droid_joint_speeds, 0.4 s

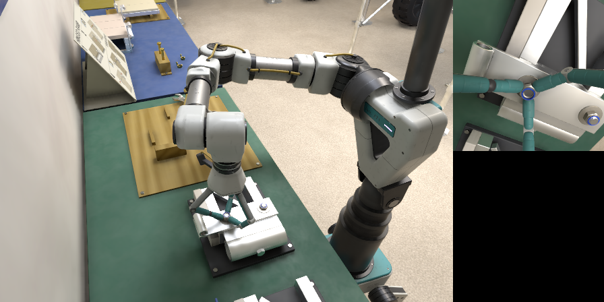R joints 107 20 -87 92 -84 95 73, 519 46 57, 0 0 -100, -100 0 0, 14, tips 0 -13 167, 12 6 167, -12 7 167. Torso joints 212. Base. Camera 658 510 730, -21 -72 -66, -96 28 0

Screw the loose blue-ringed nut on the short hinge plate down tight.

[0.04, 0.00, -0.06, 0.00, 0.05, -0.05, 2.24, 1.00, 0.000, 0.000, 0.000, 0.000, 0.000, 0.000, 0.000, 0.000, 0.000, 0.000, 0.000, 0.000, 0.000]
